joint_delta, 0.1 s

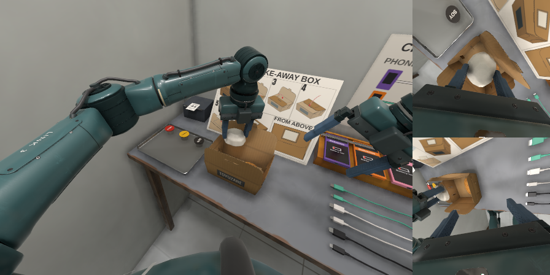R joints 79 72 -59 121 -75 82 -106, 401 -226 203, 19 43 -88, -35 -81 -47, 110. L joints 89 5 -78 72 80 -100 79, 516 -22 146, 10 3 -99, 23 -97 -1, 57. Torso joints 324. Base. Head 8 40. Camera 113 12 462, 76 11 -64, 14 -99 0

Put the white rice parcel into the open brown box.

L466506484508475529490498 B500500500 E501500
